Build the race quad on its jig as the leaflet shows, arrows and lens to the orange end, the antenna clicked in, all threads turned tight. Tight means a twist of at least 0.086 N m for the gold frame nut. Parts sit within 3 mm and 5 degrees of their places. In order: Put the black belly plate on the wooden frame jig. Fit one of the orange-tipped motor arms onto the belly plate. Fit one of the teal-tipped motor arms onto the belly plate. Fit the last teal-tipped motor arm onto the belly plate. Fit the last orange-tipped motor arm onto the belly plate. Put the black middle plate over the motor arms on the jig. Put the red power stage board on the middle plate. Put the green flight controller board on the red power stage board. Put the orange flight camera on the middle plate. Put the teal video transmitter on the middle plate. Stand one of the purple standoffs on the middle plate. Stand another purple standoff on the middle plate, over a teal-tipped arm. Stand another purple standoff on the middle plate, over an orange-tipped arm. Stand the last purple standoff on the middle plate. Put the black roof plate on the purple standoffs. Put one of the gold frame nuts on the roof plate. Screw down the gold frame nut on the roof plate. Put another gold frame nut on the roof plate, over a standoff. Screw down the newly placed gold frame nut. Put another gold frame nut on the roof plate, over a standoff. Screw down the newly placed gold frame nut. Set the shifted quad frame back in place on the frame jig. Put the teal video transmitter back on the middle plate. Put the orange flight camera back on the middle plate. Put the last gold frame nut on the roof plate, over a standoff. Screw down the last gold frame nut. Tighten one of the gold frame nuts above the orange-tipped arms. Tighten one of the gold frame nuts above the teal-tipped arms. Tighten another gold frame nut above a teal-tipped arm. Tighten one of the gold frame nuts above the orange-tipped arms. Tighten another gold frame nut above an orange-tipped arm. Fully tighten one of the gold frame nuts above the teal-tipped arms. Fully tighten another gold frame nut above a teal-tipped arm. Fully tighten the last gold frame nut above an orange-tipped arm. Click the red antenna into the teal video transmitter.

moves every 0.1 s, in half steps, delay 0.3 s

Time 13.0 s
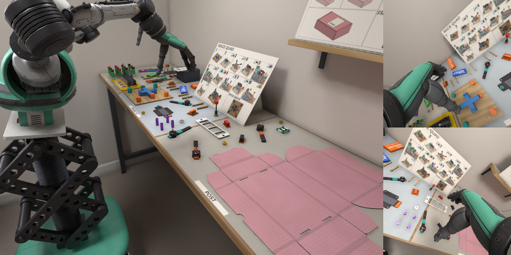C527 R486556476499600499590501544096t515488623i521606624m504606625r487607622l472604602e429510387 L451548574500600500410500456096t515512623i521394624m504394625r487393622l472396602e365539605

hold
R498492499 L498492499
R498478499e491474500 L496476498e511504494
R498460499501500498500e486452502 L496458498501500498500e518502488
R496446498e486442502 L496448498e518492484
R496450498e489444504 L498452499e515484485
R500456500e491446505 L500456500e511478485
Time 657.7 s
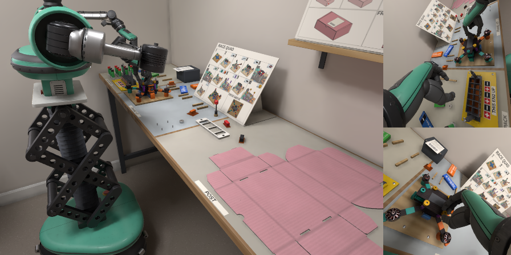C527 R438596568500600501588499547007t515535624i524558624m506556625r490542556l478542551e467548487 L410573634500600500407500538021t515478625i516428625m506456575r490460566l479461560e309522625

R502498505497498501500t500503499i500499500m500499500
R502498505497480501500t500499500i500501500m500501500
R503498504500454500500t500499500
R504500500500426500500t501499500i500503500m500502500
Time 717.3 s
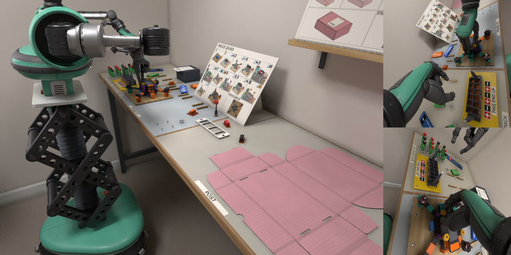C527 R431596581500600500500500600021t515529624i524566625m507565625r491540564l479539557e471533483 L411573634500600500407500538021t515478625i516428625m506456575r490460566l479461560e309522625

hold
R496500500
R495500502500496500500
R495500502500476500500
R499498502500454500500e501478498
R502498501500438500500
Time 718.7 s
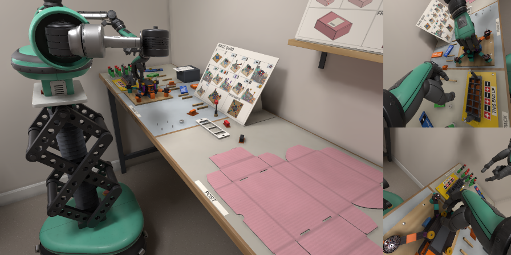C527 R430596582501600500429500571021t515529624i524565625m507565625r490540566l479539559e470535487 L411574634500600500407500538021t515478625i516428625m506456575r490460566l479461560e309522625

R500500500
Rt500502500i500498500m500497500
R502502501t500504500i500496500m500495500
R503504499i500496500
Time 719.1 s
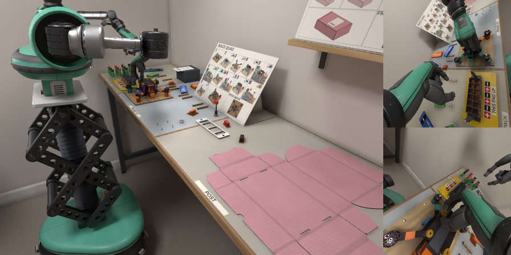C527 R430596582500600501426500567021t515529624i524565625m507565625r490540566l479539559e470536487 L411573634500600500407500538021t515478625i516428625m506456575r490460566l479461560e309522625

Rt500503500i500496500m500495500
Rt500498500i500496500m500496500
Rt501500500i499500500m499500500
R500498500498504499500t501507499i499498499m499498499r500500499
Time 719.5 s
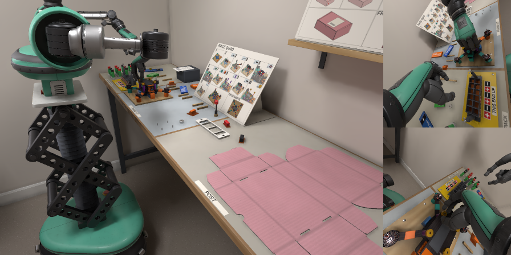C527 R430597582500600501426500567014t515532624i524561625m507560625r490540566l479539559e470536487 L411573634500600500407500538021t515478625i516428625m506456575r490460566l479461560e309522625

R500498500498516499500t501514496i499495498m499495497r500500497l500500497
R500500500500534500500t502518494i499492497m500492496
R500500500500554500500r500500497
R499498497500568500500i498492498r500500497l501501498
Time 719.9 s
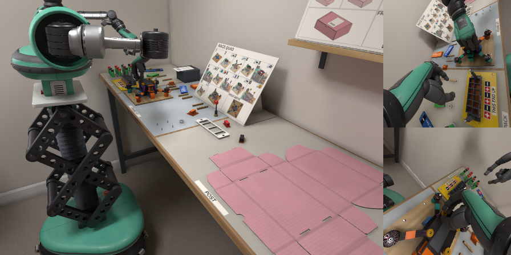C527 R430597582501600500428501569009t515534624i523559625m506557625r490540565l479539559e470536487 L411573634500600500407500538021t515478625i516428625m506456575r490460566l479461560e309522625

R498498499502574501500i498491497m500495498l501501498
R496498498502572501500i498490496r500500497l501501498
R498498499502560501500t505515495i498490496l500500498e498488504
R498498499500542500500t507515495r500501497l500500498
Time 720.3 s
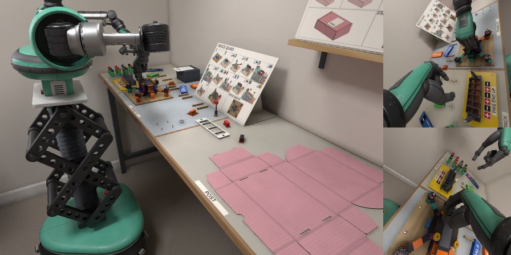C527 R430597582501600499462501592005t513537623i524559625m506554623r490540561l479540555e471530484 L411573634500600500407500538021t515478625i516428625m506456575r490460566l479461560e309522625

R498498499501522498500
Rt508512496i498492497m499496499l500501498
R497498501500502500500t508514495i498491497m499495498r499501499
Rt509515495i497490497r499501499
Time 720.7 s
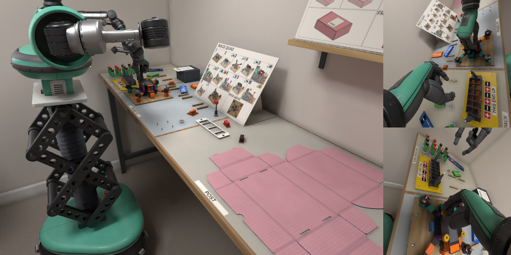C527 R430597581500600500499500600005t512537623i524558625m506555624r491541558l479540553e471527484 L411573634500600500407500538021t515478625i516428625m506456575r490460566l479461560e309522625

Rr499501499l500501499
Rt506511497i498493498m500497499
R499498502t501503499i500498499m500499500l500499500
R500496500t499500500i501500500m500501500r500499501l500499501
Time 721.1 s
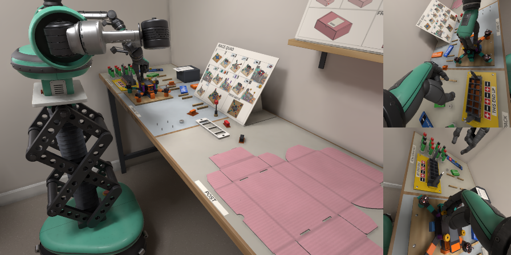C527 R430597581500600500501500600005t513536623i524558625m505554624r490542557l479541551e471527484 L411573634500600500407500538021t515478625i516428625m506456575r490460566l479461560e309522625

Rt500499500i501501500m500502500
Rt501499500i500502500m500502500
Rt501498500i500503500m500503500
R500500500t501495500i500505500m500507500r500500502l501500501
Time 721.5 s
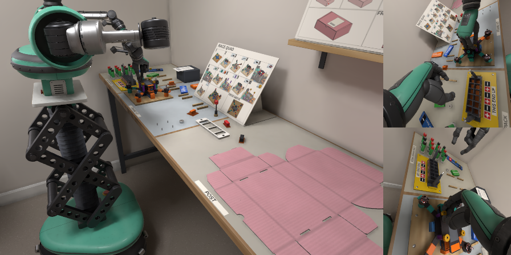C527 R430596581500600500501499600008t511535624i525559625m505555624r490541557l478541551e471527484 L411573634500600500407500538021t515478625i516428625m506456575r490460566l479461560e309522625

Rt502495500i500504500m500507501l501498503
Ri499503500m501505501r500500504l501497503
Rt502499501m501503501r500499504l500499505
hold
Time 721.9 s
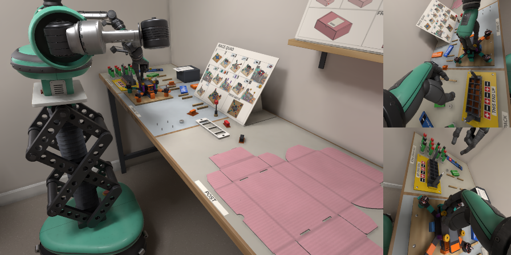C527 R430596582500600500501500600016t513531624i525563625m505561624r490541558l478541552e471527484 L411573634500600500407500538021t515478625i516428625m506456575r490460566l479461560e309522625

R500500500500494500500t501500500r500500502
R500500500498474499500r500500502l501500502
R500498500498454499500r500500502e501478498
R500498500500440500500r500500502
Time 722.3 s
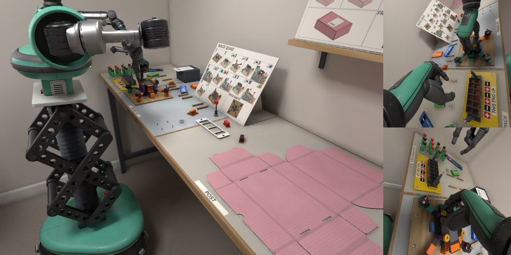C527 R430596582500600500500500600021t515529625i524565625m506565625r490540563l478539558e471527484 L411573634500600500407500538021t515478625i516428625m506456575r490460566l479461560e309522625

R502498501500432500500r500500502
R501498503500430500500
R497500501499434502500
R498500499499442502500
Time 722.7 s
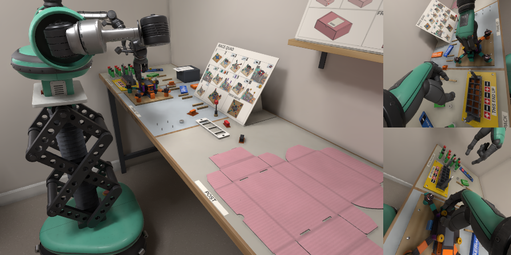C527 R430596581501600500465501594021t515529624i524565625m506565625r490540565l479539559e471524484 L411574634500600500407500538021t515478625i516428625m506456575r490460566l479461560e309522625

R500500500502462501500
hold
hold
hold
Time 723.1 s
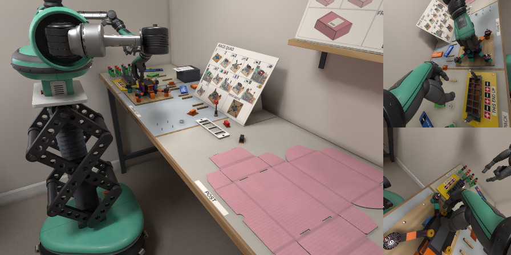C527 R430596582500600500428500570022t515529624i524565625m506565625r490540566l479539559e470533487 L411573634500600500407500538021t515478625i516428625m506456575r490460566l479461560e309522625

R498500499t500504500i500495500m500495500
R498502499
Ri500495500m500495500
Rt500503501i500495500m500495500
Rt500503500
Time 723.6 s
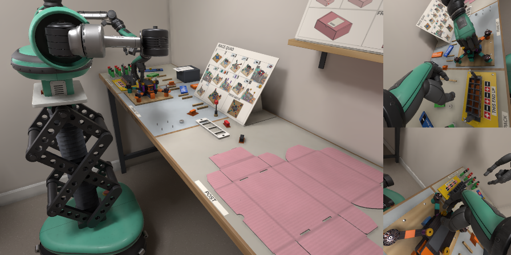C527 R430596582500600501426500567020t515529624i524564626m506564625r490540566l479539559e470534487 L411573634500600500407500538021t515478625i516428625m506456575r490460566l479461560e309522625

R501500498500502500500t500504500
R501500498500514500500t501506498i499497499m500497499r500500499
R501500498500530500500t501512496i499493497m499494497r500500497l500500498
R500498500500550500500t502517493i498490496m499492495
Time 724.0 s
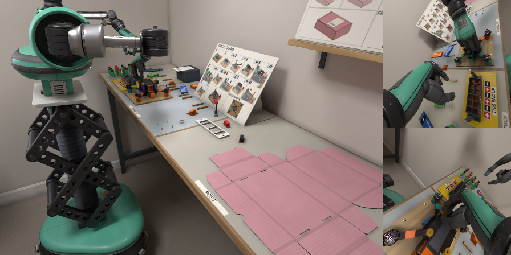C527 R430597582500600501426500568010t515533625i524558626m506558626r490540566l479539559e470534487 L411573634500600500407500538021t515478625i516428625m506456575r490460566l479461560e309522625

R501498498500564500500r500500497l501500497
R501498498500570500500t503517494m500492496r500500497
R498498499500568500500t504515495i498490497m500491496r500500497l501501497
R498498499500558500500t505515495m500490496r500500497e496478507
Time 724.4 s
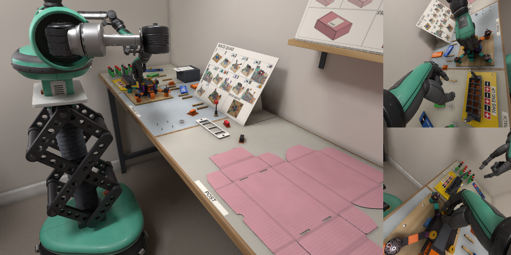C527 R430597582500600500442500582006t514536624i524557625m506556625r490540564l479539558e471530485 L411573634500600500407500538021t515478625i516428625m506456575r490460566l479461560e309522625

R500498500502544501500t506515495r500501497l500500498
R501498498502526501500t507516495i497492497m499489495r500501497l500500498
R501498498500510500500
hold
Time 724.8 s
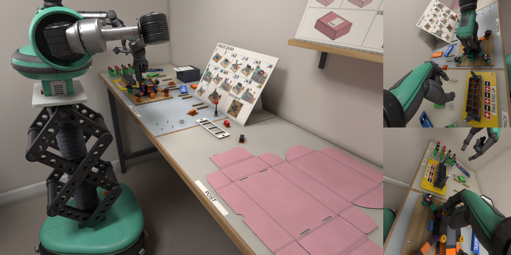C527 R430597581501600500486500599005t512536623i524556625m506558625r490540560l479540554e471523485 L410573634500600500407500538021t515478625i516428625m506456575r490460566l479461560e309522625

Rt508516495i498491496r500501499l500501499
Rt506511496i499494497m500493496
R500496500t501503499i500498499m500498499
Rt498498500i500501500m500502500r500499501l500499501
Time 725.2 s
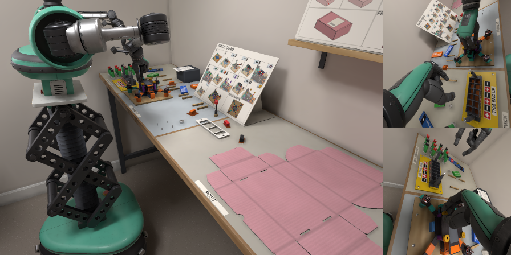C527 R430597581500600500497500600003t513538623i523555625m505556625r490541557l479540552e470523485 L411574634500600500407500538021t515478625i516428625m506456575r490460566l479461560e309522625

Rt498497500i499501500m500503500
R500496500t498495500i500504500m500504500
Rt500495500i500504500m500504500
Rt500494500i500508500m500506500r500500501l500500501
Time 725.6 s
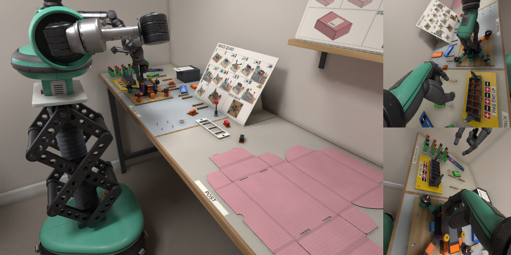C527 R430597581500600500497500600004t513537623i524556625m505557625r490541557l479540552e470523485 L411573634500600500407500538021t515478625i515428625m506456575r490460566l479461560e309522625

Rt502495501r500500503l500500503
Rt502497501l500499503
Rt502498501m501501500l501499503
Rr500500502l501499503
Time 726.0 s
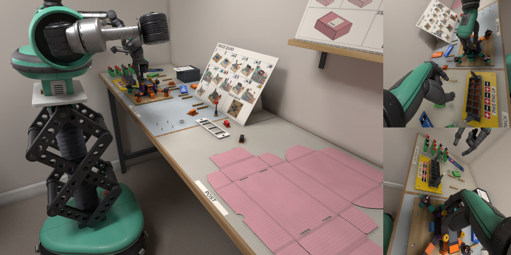C527 R430596581500600500497500600017t512531623i524563625m506563625r490541558l478540553e470523485 L411573634500600500407500538021t515478625i516428625m506456575r490460566l479461560e309522625

R498500499500498500500t501500500
R500500500500480500500r500500502
R500498500500458500500r500500502l500500501e499480497
R500498500500444500500r500500502
R501498503498436499500r500500502l500501501
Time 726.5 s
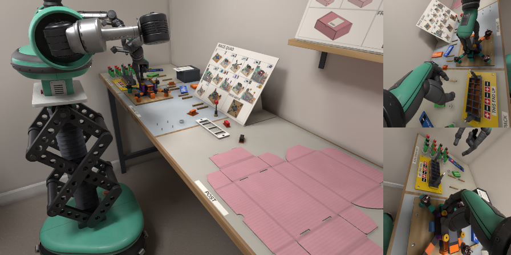C527 R430596581500600500496500600022t514528624i524566625m506565625r490540562l479538558e470523485 L411573634500600500407500538021t515478625i516428625m506456575r490460566l479461560e309522625

R501498503498432499500r500500502e503552504
R500498500500436500500e501578503
R499502497501442503500
R498500499502460501500
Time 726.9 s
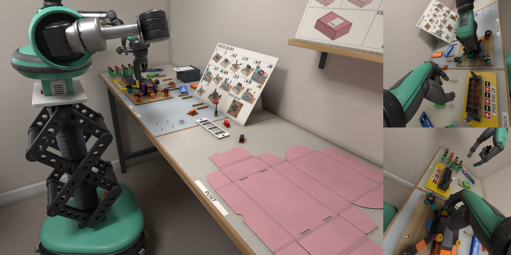C527 R430596581501600499460501592022t515528624i524566625m507565625r490540565l479538559e470522485 L411573634500600500407500538021t515478625i516428625m506456575r490460566l479461560e309522625

R498500499500482500500
hold
R500500500
hold
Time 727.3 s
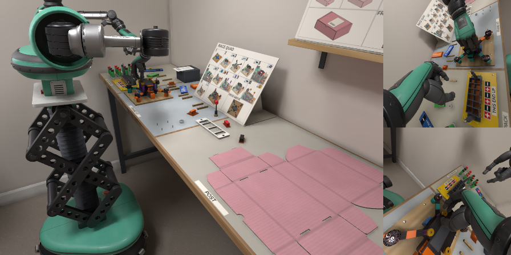C527 R430596582500600500427500569022t515528624i524566625m507565625r490540566l479539559e470534487 L411573634500600500407500538021t515478625i516428625m506456575r490460566l479461560e309522625

hold
hold
R502500501
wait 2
R500502500
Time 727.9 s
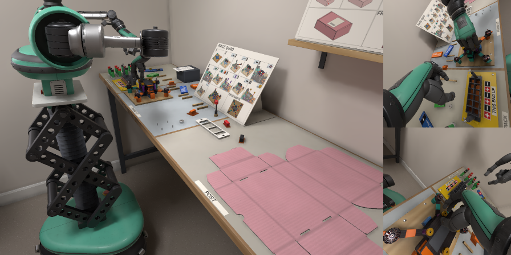C527 R430596582500600500426500567022t515528624i524566625m507565625r490540566l479539559e470535487 L411573634500600500407500538021t515478625i516428625m506456575r490460566l479461560e309522625

R500504500t500504500i500496500m500496500
hold
Rt500504500i500496500m500496500
Rt500504500i500496500m500496500
R501500498500502500500t500504500i500496500m500496500
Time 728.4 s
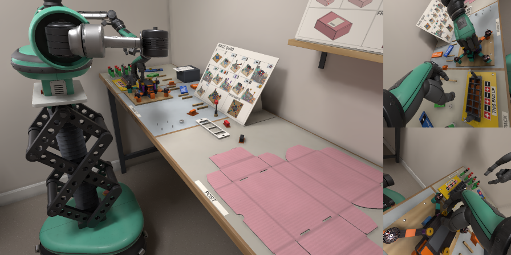C527 R430597582500600500426500567020t515529624i524565625m507564625r490540566l479539559e470535488 L411573634500600500407500538021t515478625i516428625m506456575r490460566l479461560e309522625

R501500498500514500500t500502500i500496500m500495500
R500500500500528500500t500498500i500495500m500498500
R498500499500548500500i500495500m500501500
R501500498501562498500i500495500e507446483
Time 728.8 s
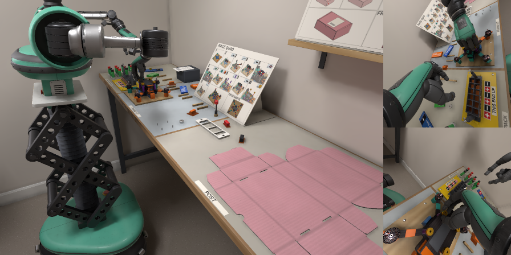C527 R430597582500600500427500568010t515534624i524559625m507559625r490540566l479539559e470535487 L411573634500600500407500538021t515478625i516428625m506456575r490460566l479461560e309522625

R499500497503568499500i499494500
R499500497502566501500t501511497i498495498m500495498r500500499l500500499
R500500500499556502500t502521493i497491495m499489496r500500497l500500497
R502500501500540500500t503528488i497488493m499485493
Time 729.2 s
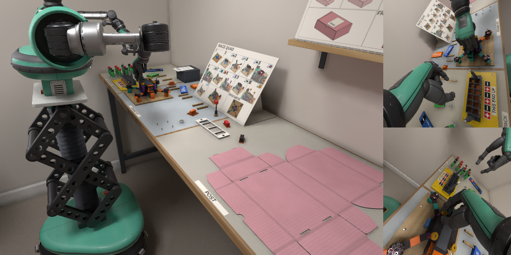C527 R430597582501600500452501588009t515532624i525555626m506558625r490540566l479539559e471528485 L411573634500600500407500538021t515478625i516428625m506456575r490460566l479461560e309522625

R502498501500522500500t503520492i497489495m499489495r500500497l501500497
Rt503515495i497491497m500492496r499500497
Rt504511496i496489496m499491494l501501498
Rr500500497l500500498
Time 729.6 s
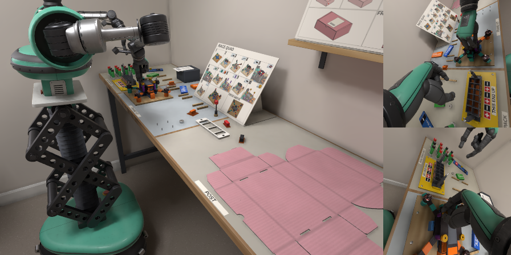C527 R430597581501600500490500599000t514541622i524552625m506554625r491540564l479539557e471524485 L410573634500600500407500538021t515478625i516428625m506456575r490460566l479461560e309522625

R498506508502500501500i495485494m500487492l500500498
R500506504t505504499i497492496m501494496r500501500l501500500
R499504502t503492502i498503498m501505499r500500502l500500504
Rt502485503i500510500m500512501r500500506l500499503
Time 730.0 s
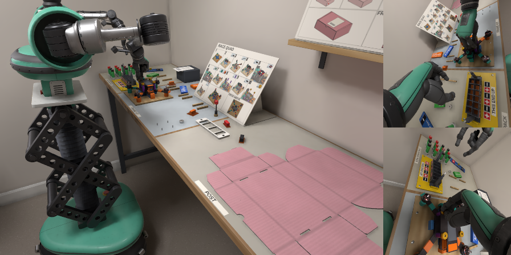C527 R430596581501600500493500600000t512547620i525555626m505554625r490540560l479540554e471523485 L411573634500600501407500538021t515478625i516428625m506456575r490460566l479461560e309522625

Rt502483503i500511500m500512501
Rt502482504i500509501m500507501l500500502
Ri499503500r500500502l500500502
Rt500498500
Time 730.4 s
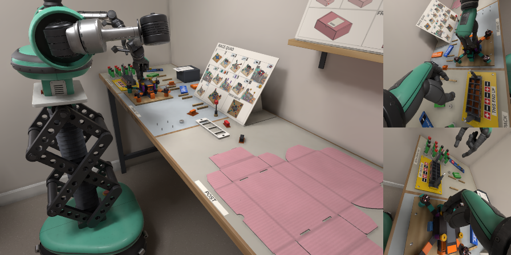C527 R431596582501600501494499600001t513542621i524558624m506558624r490540562l479539556e471524485 L411574634500600500407500538021t515478625i516428625m506456575r490460566l479461560e309522625

Rt500502500l500500502
hold
Rt500502500
hold
